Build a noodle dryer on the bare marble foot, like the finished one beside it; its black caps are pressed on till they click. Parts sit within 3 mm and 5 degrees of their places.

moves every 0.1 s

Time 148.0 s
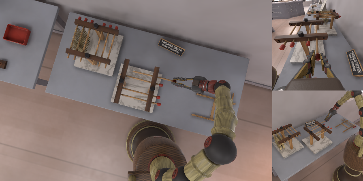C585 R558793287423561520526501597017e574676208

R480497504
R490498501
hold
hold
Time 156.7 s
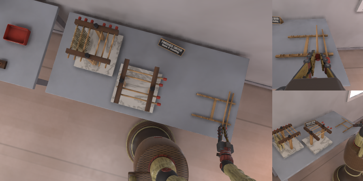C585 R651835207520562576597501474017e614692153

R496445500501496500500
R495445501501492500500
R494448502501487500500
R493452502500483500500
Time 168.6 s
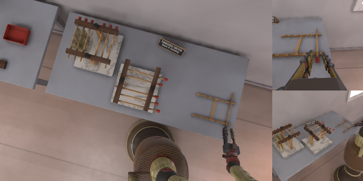C585 R663840204520562576597501474033e619697150

R498514500
R499512499
R499508499
R500504499
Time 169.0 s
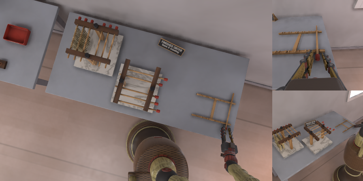C585 R662846204520562576597501474033e622701151

hold
hold
R499498499500500500475
hold
hold
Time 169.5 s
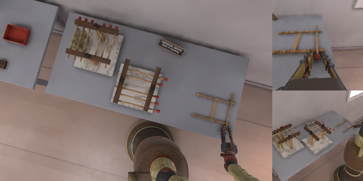C585 R662847204520562576596501474033e623702151

hold
hold
hold
hold
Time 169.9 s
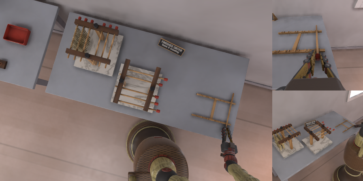C585 R662847204520562576596501474018e623702151

hold
hold
hold
R499488500500499500500
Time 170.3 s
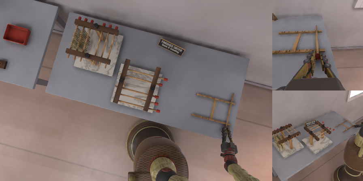C585 R662847204520562576597501474017e623702151

R498476501500498500500
R496464504500494500500
R492460509500489500500
R489460516501485500500
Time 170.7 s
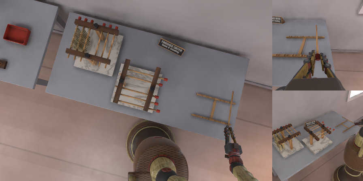C585 R661833207512562577599501484017e617692151

R486463523501482500500
R482467529501481501500
R480470532500481501500
R478474534500481500500
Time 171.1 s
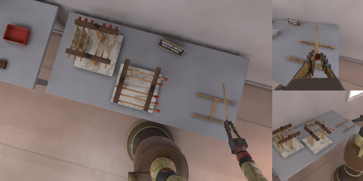C585 R654820219492562578600501510017e612684157

R477475535501481500500
R477477536501481500500
R477478536501481500500
R477480536501481500500
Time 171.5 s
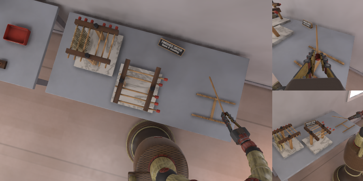C585 R644811234471562573593501536017e609681166

R476481536501481500500
R475481536501481500500
R475481536501482500500
R475482536500482501500
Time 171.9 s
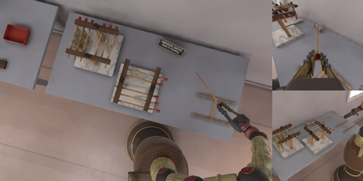C585 R635805249453562563581501559017e606680176

R475483536501482501500
R474484536501482500500
R474485536501482500500
R473485535501482500500
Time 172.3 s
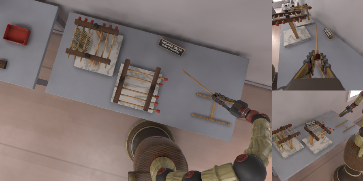C585 R624799265438562548562501578017e604682188

R472485535501482500500
R471486534501482500500
R470487532500482500500
R470489528500483501500
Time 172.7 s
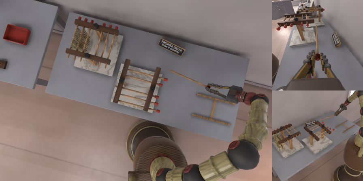C585 R613794279428562530539501592017e601686200

R472490523501485501500
R478493514501489501500
R485495508501494500500
R493496502
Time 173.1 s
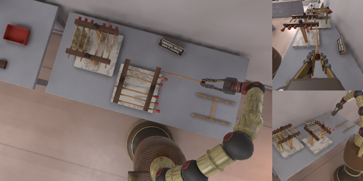C585 R605792285424562520526501596017e598689208

R497497500
R499498499500500500500
hold
hold
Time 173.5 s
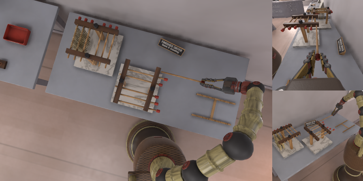C585 R605792285424562520526501597017e597689208

hold
R499499498
R498499499
R496500499
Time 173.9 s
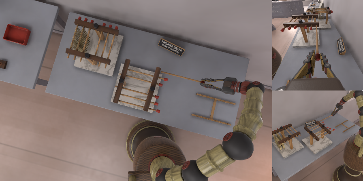C585 R605792285424562520526501597017e597689208

R491499501
R486499502
R477498505
R468499507
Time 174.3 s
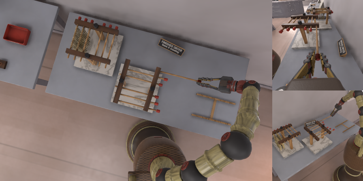C585 R598793287424562520526501597017e595687209

R461499509
R458498509
R458498510
R458498510
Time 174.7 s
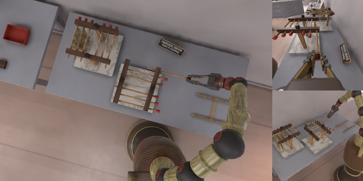C585 R581793291424562520526501597017e586683211

R458499510
R458498510
R458498510500500501500
R461498510
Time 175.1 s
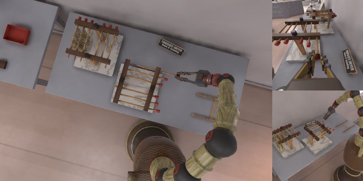C585 R564793296424562519526502597017e578681213

R469498507
R479498504
R490498501
hold
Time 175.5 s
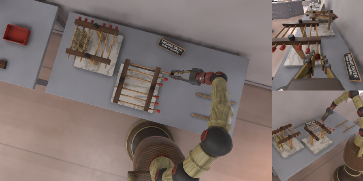C585 R556793298424562520526502597017e573680214

R500498499
hold
R498498499
R495499500
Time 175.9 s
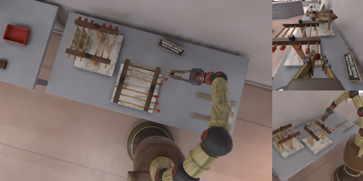C585 R556793298424561520526502597017e573680214

R491499500500501500500
R487498501
R485498502
R486498502
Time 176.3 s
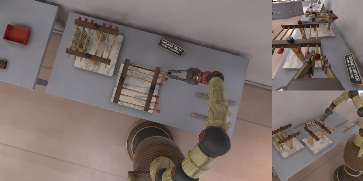C585 R551793299424562520527502596017e571679214

R489499502
R494498501
hold
hold
hold
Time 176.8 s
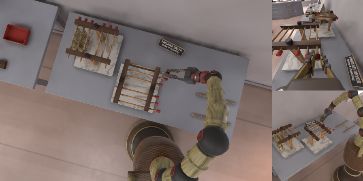C585 R550793300424562520527502596017e570679214

R499499499500500500510
hold
hold
hold
hold
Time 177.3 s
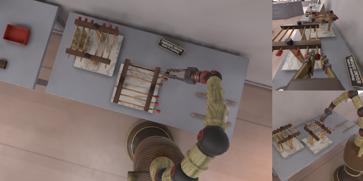C585 R550793300424562520527502596023e570679215

R499498498
hold
hold
hold
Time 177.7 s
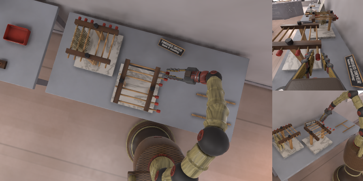C585 R550793299424561520527502596028e570679214

R511498496
R523499493501500500472
R527500492
R521502493
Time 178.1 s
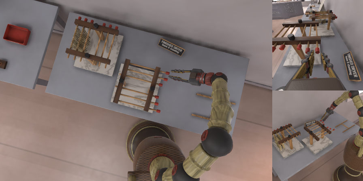C585 R558794297424561521527501596025e574680214

R510505497
R501508500500499499500
R497509501
R496508501
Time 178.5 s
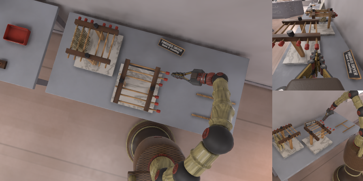C585 R559797298424562520526501597000e576682215

R490504502
R482501504
R477499505
R476498505
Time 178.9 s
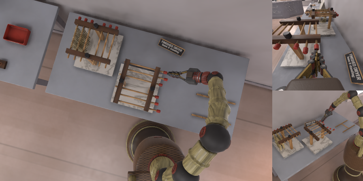C585 R552799300424562520526501597000e573683217

R480498504
R486498502
R493498500
R500498499
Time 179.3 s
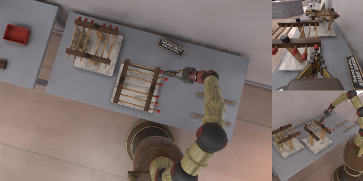C585 R548799301424562520526501597000e570682217

R515499495
R527499490
R526498480
R514498471
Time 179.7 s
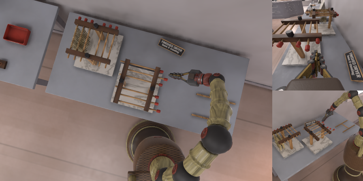C585 R557799295424561520526501597000e574682215

R497498472
R484498480
R477499492
R475499501
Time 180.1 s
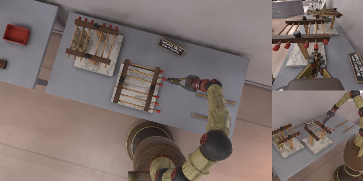C585 R551799289424562520526501596000e572678211

R478499505
R483498504
R490498501
R497498498
